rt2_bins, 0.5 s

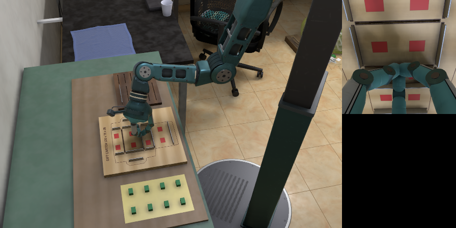R 361 277 54, 0 0 -100, 13 -99 0, 0, tips 0 -5 153, 6 3 151, -8 5 151. Base. Camera -134 980 1016, 33 -62 -71, -89 -46 0

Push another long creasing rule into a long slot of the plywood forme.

0 128 129 127 129 127 124 219 128 128 128 128 128 128 128 128 128 128 128 128
